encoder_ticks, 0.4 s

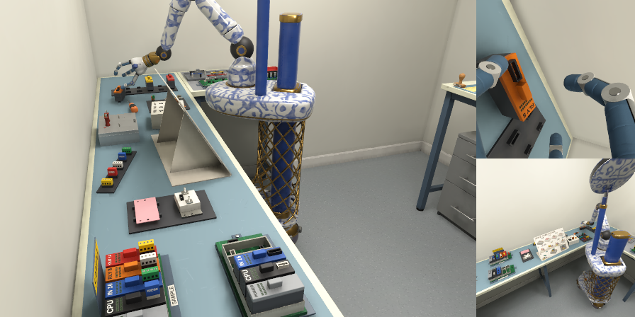R joints -9 35 -3 122 -17 -42 51, 653 116 126, 85 29 -43, 52 -53 67, 96, tips 0 -64 146, 17 9 146, -74 43 145. Torso joints 582. Base. Camera -311 1743 578, 19 -87 -45, -98 -22 0
1944,2443,2015,3440,1855,1565,2623,96,0,-64,146,17,9,146,-74,43,145,582,0,0,2048

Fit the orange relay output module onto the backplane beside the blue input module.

2095,2405,2217,3287,1585,2032,2692,96,0,-64,146,17,9,146,-74,43,145,582,0,0,2048
